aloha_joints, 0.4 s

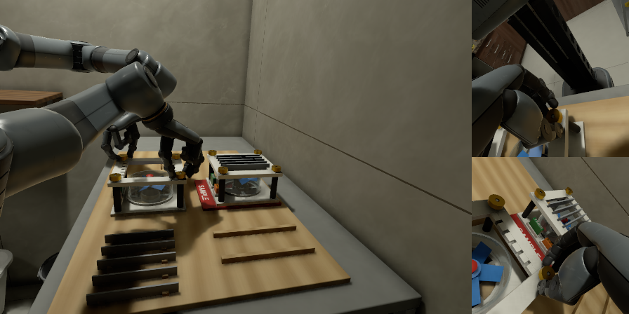R joints 60 39 -66 115 38 -76 62, 541 44 933, 0 -2 -100, 91 41 -1, 21, tips 16 27 123, 25 64 124, 6 65 124, -14 43 57. L joints 59 74 -57 120 125 -92 -95, 396 183 934, 0 0 -100, 89 46 0, 21, tips 16 -27 123, 25 -66 125, 6 -63 124, -14 -43 57. Torso joints 629. Base. Camera 500 -567 1171, 26 92 -31, 97 -25 7
[1.028, 1.294, -1.000, 2.094, 2.177, -1.598, -1.650, 0.22, 0.016, -0.027, 0.123, 0.025, -0.066, 0.125, 0.006, -0.063, 0.124, -0.014, -0.043, 0.057, 1.044, 0.683, -1.156, 2.006, 0.660, -1.329, 1.079, 0.22, 0.016, 0.027, 0.123, 0.025, 0.064, 0.124, 0.006, 0.065, 0.124, -0.014, 0.043, 0.057, 0.629, 0.000, 0.000, 0.000]

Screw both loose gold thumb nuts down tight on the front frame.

[1.033, 1.298, -0.994, 2.096, 2.186, -1.604, -1.647, 0.32, 0.016, -0.023, 0.123, 0.025, -0.070, 0.125, 0.006, -0.070, 0.124, -0.014, -0.040, 0.064, 1.049, 0.685, -1.149, 2.012, 0.669, -1.338, 1.078, 0.32, 0.018, 0.023, 0.123, 0.025, 0.070, 0.125, 0.006, 0.069, 0.124, -0.013, 0.041, 0.065, 0.629, 0.000, 0.000, 0.001]
